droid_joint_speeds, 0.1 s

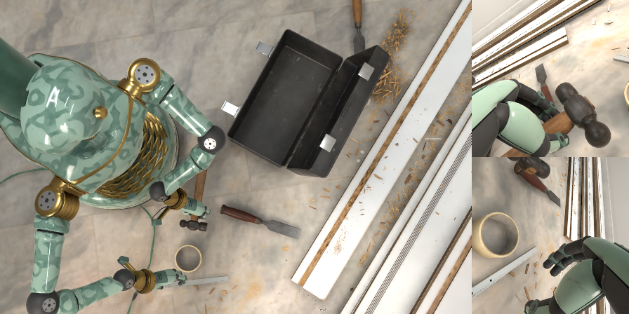R joints 109 65 30 118 19 26 -138, 389 -250 146, 27 -32 -91, 63 77 -8, 44, tips 13 11 104, 20 68 106, 5 67 105. L joints 74 -3 63 101 38 90 -34, 337 -41 118, 5 -19 -98, -91 -41 4, 17, tips 12 -24 104, 19 -54 105, 5 -54 105. Torso joints 11. Camera 458 14 1644, -7 10 -99, 84 54 -1

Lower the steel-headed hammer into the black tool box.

[0.00, 0.00, 0.00, 0.00, 0.00, 0.00, 0.00, 0.44, 0.000, 0.000, 0.000, 0.000, 0.000, 0.000, 0.000, 0.000, 0.000, 0.46, 0.48, -0.19, 0.97, -0.06, 0.42, 0.11, 0.97, 0.000, 0.000, 0.000, 0.000, 0.000, 0.000, 0.000, 0.000, 0.000, 0.000]
